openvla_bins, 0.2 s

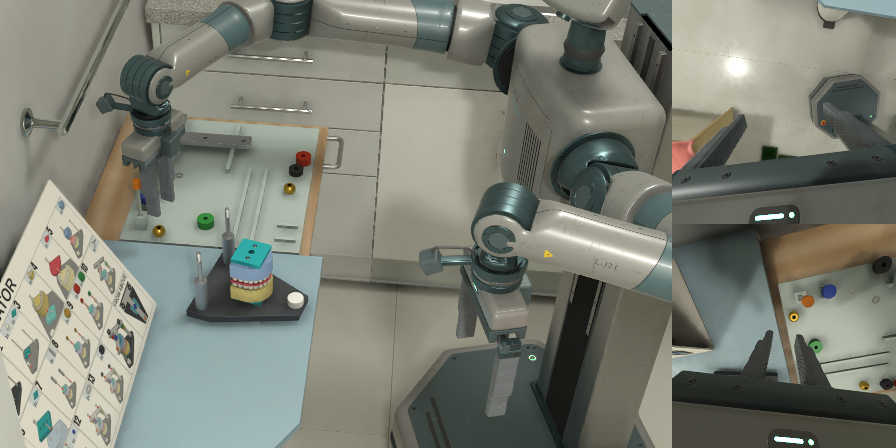R -316 -40 1919, -2 76 65, 42 -58 70, 36. L 193 191 1422, -3 76 65, -19 -65 74, 128. Base. Camera 1319, 3 -76 -65

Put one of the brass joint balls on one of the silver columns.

122 131 144 128 128 128 72 128 128 128 128 128 128 255 128 128 128
